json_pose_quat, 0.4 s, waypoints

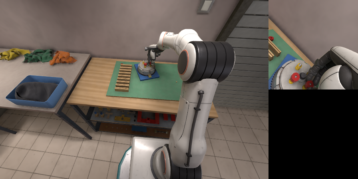R 768 84 898, 2 1 -100, 97 23 2, 13, tips 18 46 177, 34 80 178, 8 80 178, -14 61 79, -31 60 72. Base. Head 5 52. Camera 17 163 1466, 61 5 -79, 9 -100 0
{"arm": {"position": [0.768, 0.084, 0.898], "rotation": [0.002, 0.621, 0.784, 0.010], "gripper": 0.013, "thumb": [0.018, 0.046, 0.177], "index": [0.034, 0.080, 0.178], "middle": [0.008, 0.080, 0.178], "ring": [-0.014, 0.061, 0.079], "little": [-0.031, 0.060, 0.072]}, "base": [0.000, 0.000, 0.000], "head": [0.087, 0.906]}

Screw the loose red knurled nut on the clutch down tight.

{"arm": {"rotation": [0.008, 0.738, 0.675, 0.003], "gripper": 0.000, "thumb": [0.027, 0.068, 0.171], "index": [0.032, 0.070, 0.174], "middle": [0.008, 0.071, 0.174], "little": [-0.030, 0.059, 0.072]}, "head": [0.085, 0.906]}
